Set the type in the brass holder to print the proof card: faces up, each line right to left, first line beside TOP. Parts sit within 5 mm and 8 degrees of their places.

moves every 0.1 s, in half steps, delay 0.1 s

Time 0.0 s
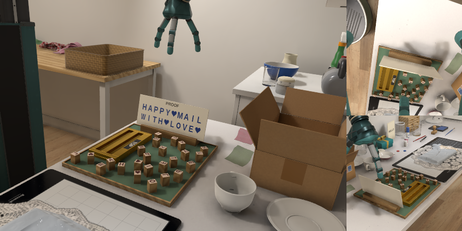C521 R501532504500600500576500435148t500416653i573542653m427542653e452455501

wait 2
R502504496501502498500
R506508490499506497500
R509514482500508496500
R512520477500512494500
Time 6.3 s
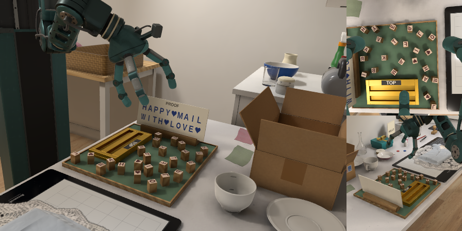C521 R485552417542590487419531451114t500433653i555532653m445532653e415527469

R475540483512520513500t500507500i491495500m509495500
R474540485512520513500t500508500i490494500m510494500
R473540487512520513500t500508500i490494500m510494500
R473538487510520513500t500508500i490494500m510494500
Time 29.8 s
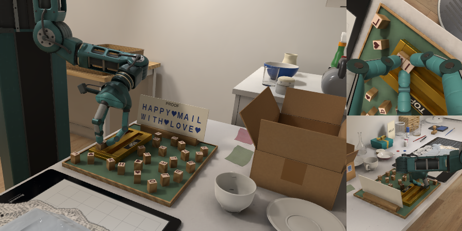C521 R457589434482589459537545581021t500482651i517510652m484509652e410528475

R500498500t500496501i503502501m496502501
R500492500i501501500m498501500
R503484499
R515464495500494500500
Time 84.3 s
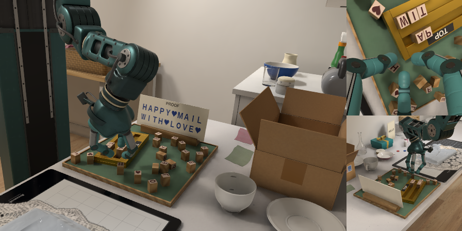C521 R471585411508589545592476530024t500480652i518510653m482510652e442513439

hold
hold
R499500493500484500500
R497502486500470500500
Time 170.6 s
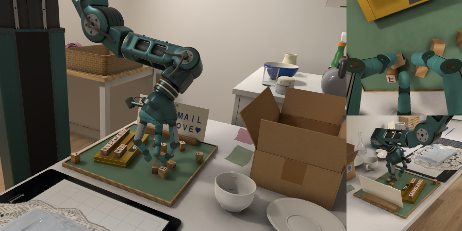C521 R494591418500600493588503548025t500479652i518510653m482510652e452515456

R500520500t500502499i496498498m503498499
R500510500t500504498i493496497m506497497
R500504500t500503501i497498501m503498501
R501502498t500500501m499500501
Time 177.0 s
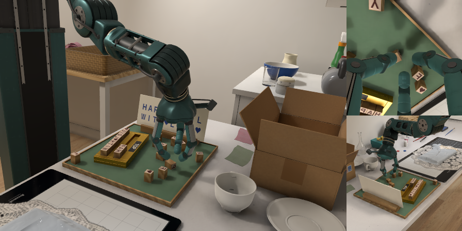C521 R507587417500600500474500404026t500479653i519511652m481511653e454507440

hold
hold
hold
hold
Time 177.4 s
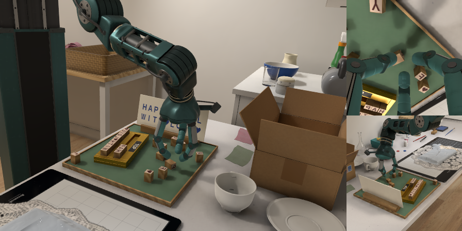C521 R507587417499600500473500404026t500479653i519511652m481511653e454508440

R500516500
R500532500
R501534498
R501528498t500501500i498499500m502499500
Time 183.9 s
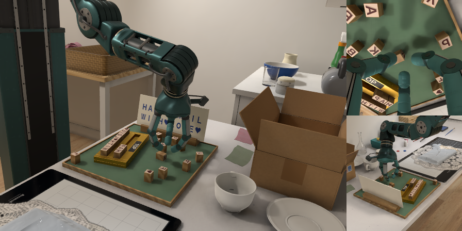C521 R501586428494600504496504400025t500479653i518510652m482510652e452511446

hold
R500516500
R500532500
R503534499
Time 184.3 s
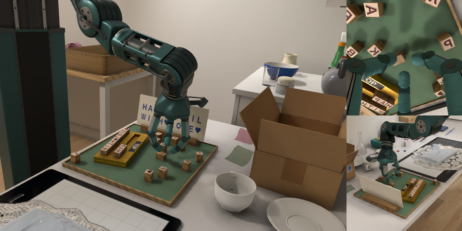C521 R501590428494600504496504400025t500479653i518510652m482510652e453510445

R503528499t500502500i498499500m502499500
R500518500t500504498i496498498m504498498
R499510502t500503500i498499500m502499500
R500504500t500505500i497498500m504498500
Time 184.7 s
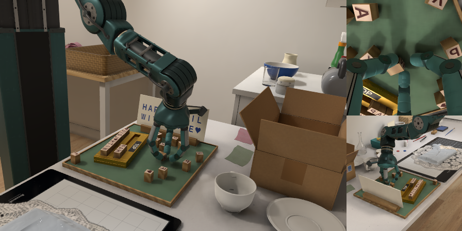C521 R501594428494600504496504400019t500482652i515509652m484509652e455508443

R500502500t500501501m499501501
R498500499t500498500i496498500
R497498501t500503498i498499498m504498498
R499488502t500508497i494497497m509495496
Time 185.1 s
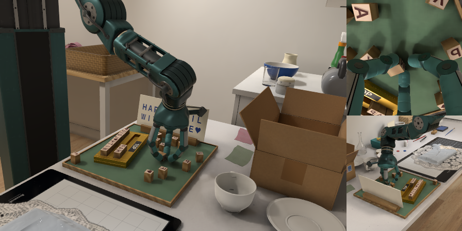C521 R500594428494600504496504400017t500482652i512507652m484509652e455509443

R499480502498502499500t500508497i494497497m509495496
R501478503492502488500
R502476505484500476500
R501482507477500462500m508495496
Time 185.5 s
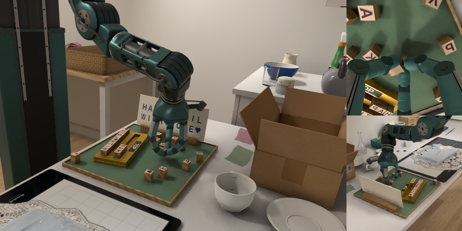C521 R501589428503600498496498400010t500484652i507504649m485508652e447516450

R504494510467500448500
R506502511460500438500
R508502512458498433500
R510502513457498431500
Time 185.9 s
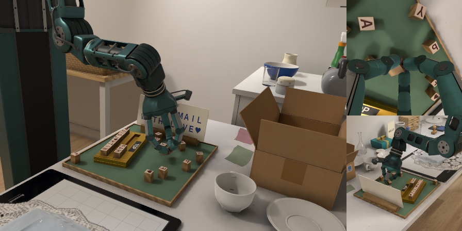C521 R504589430543586473490475404010t500484652i507504649m485508652e424526467

R512504513457500431500
R511504511461500437500
R507504505467500450500
R504508502477500467500
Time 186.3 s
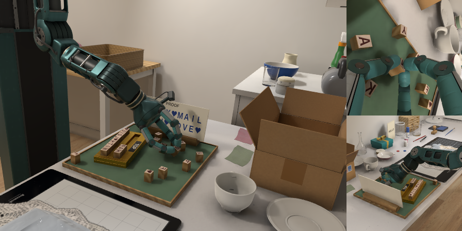C521 R507588432574549454475457414010t500484652i507504649m485508652e408528477

R500516500489500485500
R500518500
R501512498
R502508501
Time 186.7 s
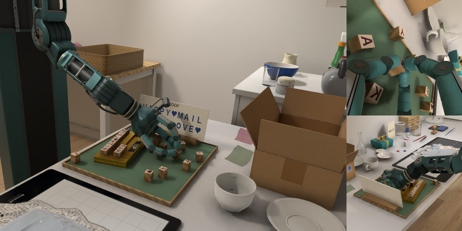C521 R507591432577541451471454416010t500484652i507504649m485508652e409528477

hold
R500500500500500500500
hold
hold
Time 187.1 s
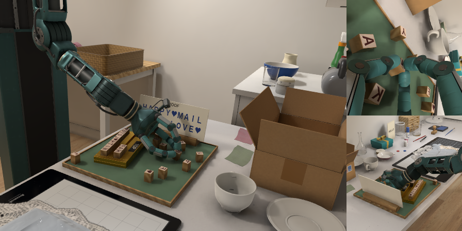C521 R507591432577541451471454416010t500484652i507504649m486508652e409528477

Rt500503499m504498498
Rt500501500m501500500
Rt500499500i501500500m499500500
Rt500499500i502501500m499501500
Rt500498499i503502500m498501499
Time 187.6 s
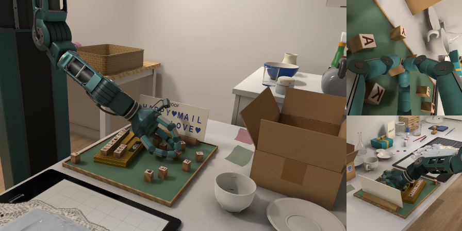C521 R507591432577541451471454416012t500483652i507504649m484509652e409528477

Rt500498499
Rm498501500
Rt500499500i503502501
Rt500499501i505503503m500500501
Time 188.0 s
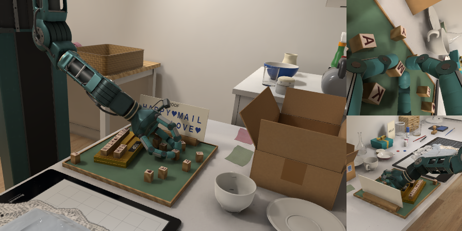C521 R507591432577541451471454416017t500481652i510506649m483510652e409528477

R503500499i506504503
Ri505503502
R503500499
Ri502501501
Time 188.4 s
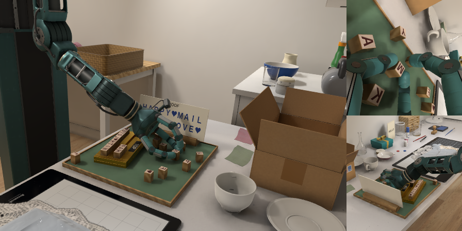C521 R507591432577541451471454416022t500480652i516509652m483510652e409528477

hold
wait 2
R501498498i501500500m499500500
R501490498
R500482500
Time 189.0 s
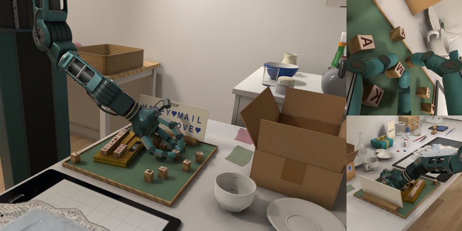C521 R507590431577541451471454416024t500480653i518510653m482510652e409528477

R500476500
R502474501497498501500
R504478500484488517500
R506482496469476539500
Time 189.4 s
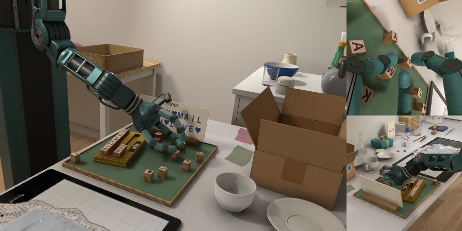C521 R508585432577543452477449417024t500480653i518510653m482510652e408527478

R508488490456464555500
R508496486447454565500
R508498486446446569500
R508498486448442569500
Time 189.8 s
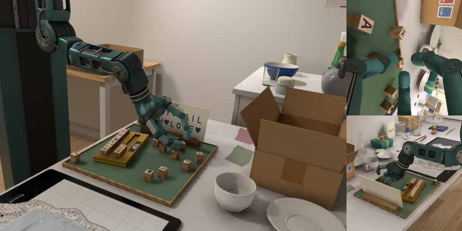C521 R509584430569559458530424442024t500480653i518510653m482510652e416527473

R510496487451436566500
R509498489456432564500
R509498489459428563500
R509498489462424560500
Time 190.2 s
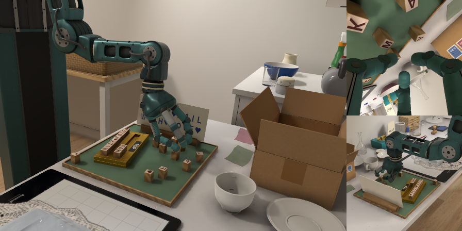C521 R510584427555576466580440496024t500480653i518510653m482510652e431525468

R511498489466422557500
R511500489469420554500
R508500490474416552500
R508498490478412549500
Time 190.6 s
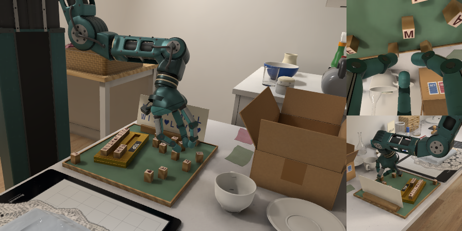C521 R512584425539589476580480557024t500480653i518510653m482510652e441522467

R509498489483408547500
R509500489487406542500
R507500488492406540500
R507500488496406537500
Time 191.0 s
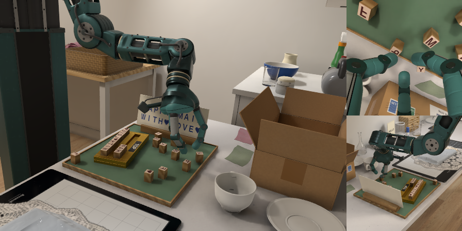C521 R514584423520597488526506596024t500480653i518510653m482510652e444521466

R509500489502404533500
R508502490505406530500
R506506490504424521500
R503510493505448515500
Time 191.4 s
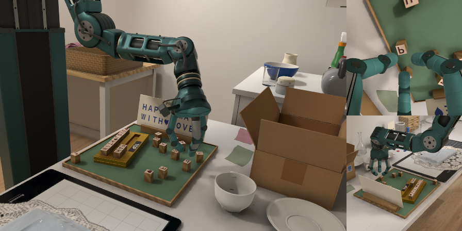C521 R515585421503600498461503592024t500480653i518510653m482510652e445520462

R499508497503472508500
hold
hold
R500500500
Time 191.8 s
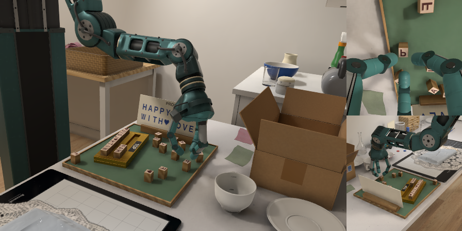C521 R515586420500600500450500587024t500480653i518510653m482510652e446519461

hold
R500502500
R502514501
R503524499500498500500
R503526499
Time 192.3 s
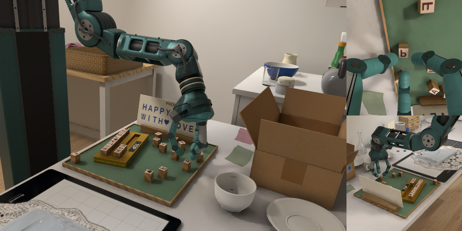C521 R515588420500600500450500587024t500480653i518510653m482510652e447519461

R501524498t500503500i497499500m502499500
R500516500t500505500i496497500m504498500
R500506500t500505500m504498500
R498502499t500502500i499500500m504497500
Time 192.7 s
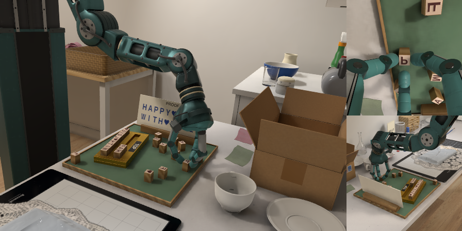C521 R515592420500600500449500586019t500483653i516509653m484509653e447518460

R499500497t500502499i496498498m502499499
R498492499t500505497i492495496m506497497
R497480501500502500500t500507497i490494495m506496496
R486462507501512498500t500507497m506497497
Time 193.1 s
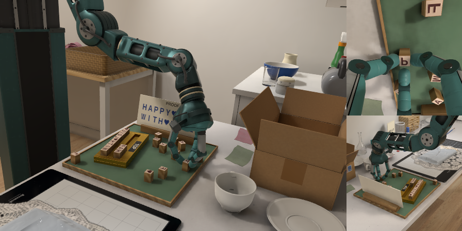C521 R515591420500600500450500586014t500484652i515508652m489506651e447519461

R472448515500524496500
R451460525499544493500
R432480535500560489500
R421494539503568488500
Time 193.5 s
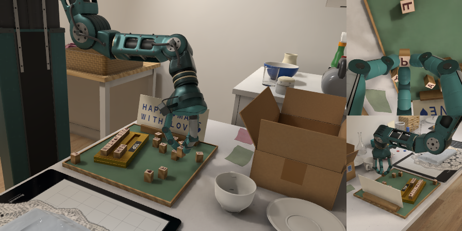C521 R508582424504600499472502596010t500484652i514508652m493504649e436523466

R421498539503570488500
R424500538505570487500
R424502538507570488500
R421502539509570489500
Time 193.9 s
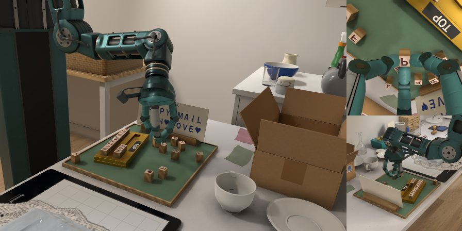C521 R491582432514599497523500597010t500484652i514508652m493504649e423527472

R424502538509568489500
R437502532509556489500
R452502523507542492500
R473502513504522495500
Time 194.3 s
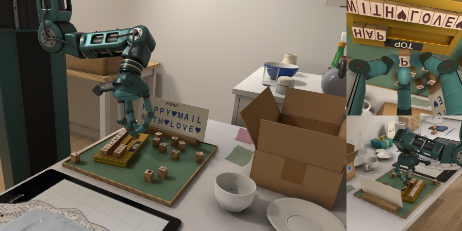C521 R477582440521598495563490577010t500484652i514508652m493504649e411528475

hold
R502500501502500501500
hold
hold
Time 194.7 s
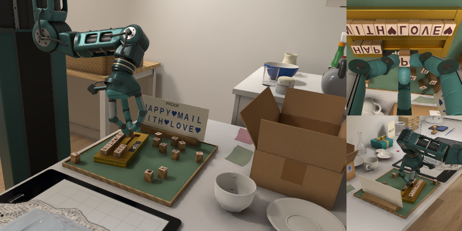C521 R475582441522597495567488573010t500484652i514508652m493504649e411528476

R499514493500502500500
R498526488
R497528490500502500500
R498520495
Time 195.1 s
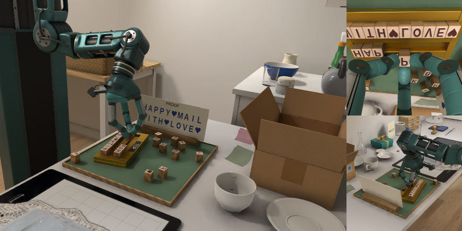C521 R474585439522597495568488572010t500484652i514508652m493504649e411528475

R496512498
R496504500500500504500
R500502500504500517500
R507502499506500526500
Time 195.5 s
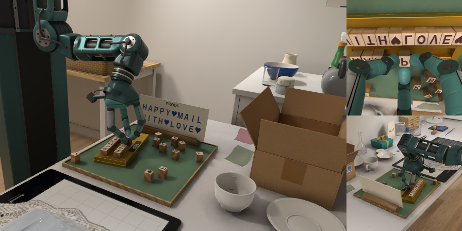C521 R474588439519598495569490572010t500484652i514508652m493504649e413528475

R510506497508500529500
R510510497505500524500
R507510499502500516500
R504510500501500509500
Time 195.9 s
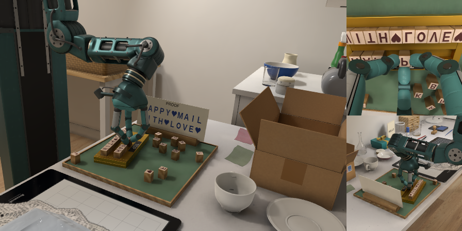C521 R475589439501600500570500572010t500484652i514508652m493504649e424527471

hold
R500502500502500501500
hold
hold
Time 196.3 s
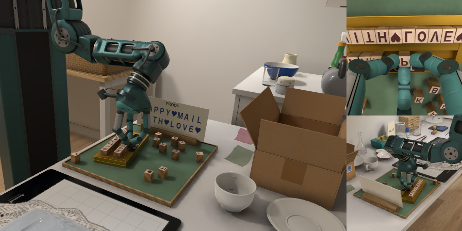C521 R475590439498600500570501572010t500484652i514508652m493504649e426526471

Rt500503499i496497498
Rt500499500i499500500
Ri501500500m499501500
R500500500500502500500t500499500i501501500m498501500
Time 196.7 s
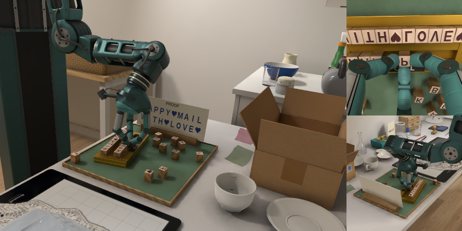C521 R475590439498600500570501572011t500483653i515509653m493504649e426526471

Rt500498500i502501500m497502501
R500500500500502500500t500497500i502501500
Ri502501499m498501500
Ri501501500m495503501
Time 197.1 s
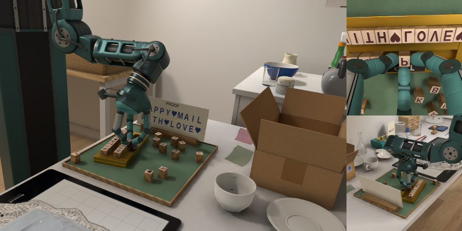C521 R475590439498600500571501571017t500481653i517510653m491505649e426526471

Rm494503502
Rm494503503
Rm496503502
R500494500
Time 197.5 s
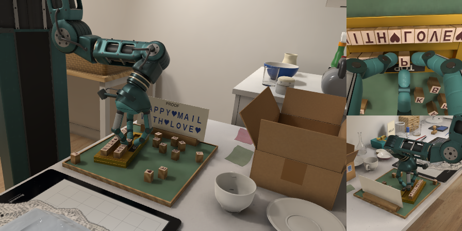C521 R475590439498600500571501571023t500480653i518511653m485509652e426526471

R500488500500498500500m498501501
R500478500
R503474499499504497500
R518480499499520487500
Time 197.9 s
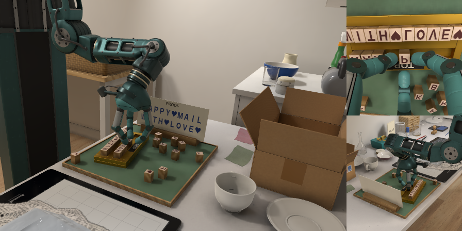C521 R475587439498600500570501571024t500480653i518511653m482510653e426526471

R536492495500538474500
R554498494501556466500
R563500494506566464500
R568500493512568466500
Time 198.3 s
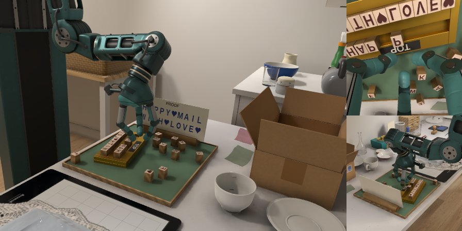C521 R485585438518598498588485546024t500480653i518511653m482510653e428526469

R570500492518570471500
R573500491524570478500
R574500489530570484500
R574500489537570494500
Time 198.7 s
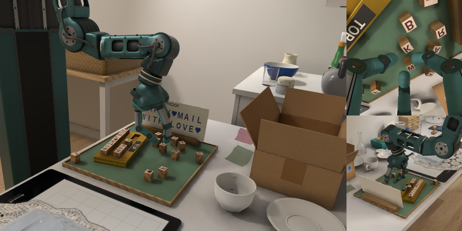C521 R501585436536593497593464493024t500480653i518511653m482510653e438522463

R573500491539568499500
R573498491538566496500
R570500492536566491500
R559500494531556489500
